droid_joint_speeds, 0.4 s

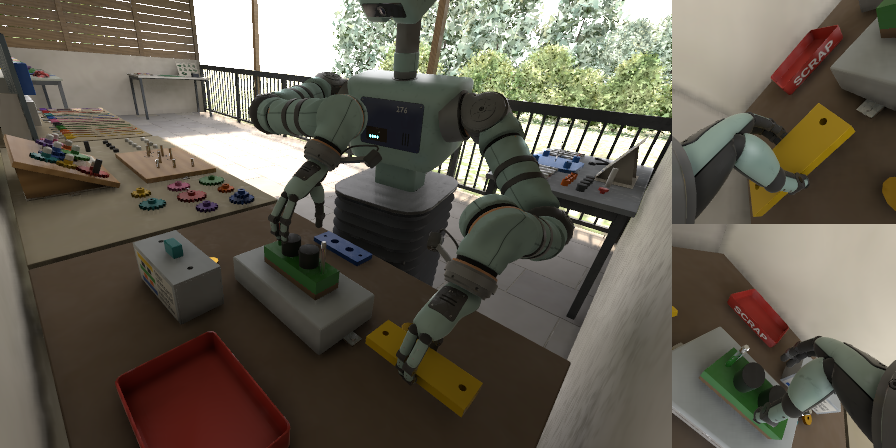R joints 94 15 -63 75 81 -116 121, 580 82 931, 0 0 -100, 99 -16 0, 68, tips 13 -1 104, 20 79 105, 6 79 105. L joints 43 46 -9 87 71 -87 33, 621 337 836, 0 -1 -100, -99 17 0, 49, tips 13 -9 104, 20 -70 105, 6 -70 105. Torso joints 187. Base. Camera 953 400 1185, -75 -49 -44, -58 81 7

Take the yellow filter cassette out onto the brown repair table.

[0.00, 0.00, 0.00, 0.00, 0.00, 0.00, 0.00, 0.16, 0.000, 0.000, 0.000, 0.000, 0.000, 0.000, 0.000, 0.000, 0.000, -0.06, -0.06, -0.02, -0.09, -0.11, 0.17, -0.12, 0.58, 0.000, 0.000, 0.000, 0.000, 0.000, 0.000, 0.000, 0.000, 0.000, 0.000, 0.000, 0.000, 0.000]
